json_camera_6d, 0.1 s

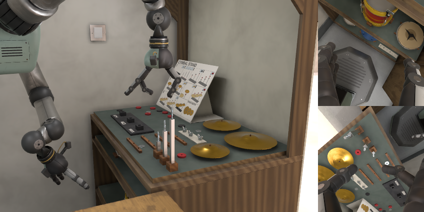R 0 -38 989, 0 97 24, -99 -2 11, 44, tips 0 -35 139, 23 99 132, 0 27 133, -23 99 132. L -329 286 1169, 39 70 59, 79 7 -61, 126, tips 0 76 145, 23 -74 147, 0 -74 147, -23 -74 147. Base. Camera 1254, -1 -97 -24
{"right": {"position": [0.000, -0.038, 0.989], "rotation": [-0.111, 0.236, -0.965, -0.994, -0.023, 0.109], "gripper": 0.044, "thumb": [0.000, -0.035, 0.139], "index": [0.023, 0.099, 0.132], "middle": [0.000, 0.027, 0.133], "ring": [-0.023, 0.099, 0.132]}, "left": {"position": [-0.329, 0.286, 1.169], "rotation": [0.474, -0.706, 0.525, 0.787, 0.074, -0.612], "gripper": 0.126, "thumb": [0.000, 0.076, 0.145], "index": [0.023, -0.074, 0.147], "middle": [0.000, -0.074, 0.147], "ring": [-0.023, -0.074, 0.147]}, "base": [0.000, 0.000, 0.000]}

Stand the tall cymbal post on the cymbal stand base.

{"right": {"position": [0.007, -0.032, 0.980], "rotation": [-0.016, 0.238, -0.971, -1.000, -0.001, 0.016], "gripper": 0.047, "thumb": [0.000, -0.035, 0.130], "index": [0.023, 0.102, 0.129], "middle": [0.000, 0.029, 0.131], "ring": [-0.023, 0.102, 0.129]}, "left": {"position": [-0.328, 0.286, 1.169], "rotation": [0.475, -0.706, 0.525, 0.787, 0.074, -0.612], "gripper": 0.126, "thumb": [0.000, 0.076, 0.145], "index": [0.023, -0.074, 0.147], "middle": [0.000, -0.074, 0.147], "ring": [-0.023, -0.074, 0.147]}, "base": [0.000, 0.000, 0.000]}
